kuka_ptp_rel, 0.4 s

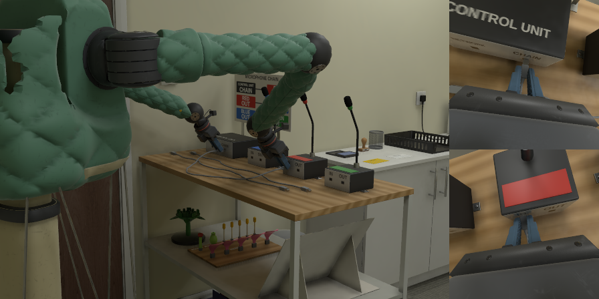R joints 94 24 -125 87 49 -57 -76, 950 -123 43, 59 -18 -79, -29 -96 0, 14. L joints 84 37 -109 68 -103 31 26, 1064 291 44, 58 -19 -79, -30 -95 1, 14. Torso joints 764. Base. Camera -908 -1301 529, 77 61 -19, 62 -78 0

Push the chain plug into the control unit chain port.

R: PTP_REL {A1 -0.20, A2 -0.14, A3 0.00, A4 -0.50, A5 0.21, A6 0.26, A7 -0.29}
R: GRIP(0.1)
L: PTP_REL {A1 -0.84, A2 -2.12, A3 0.98, A4 -3.98, A5 3.02, A6 0.21, A7 -3.67}
L: GRIP(0.0)
SET_base({forward -0.3, left 0.1, turn_left 0.06})
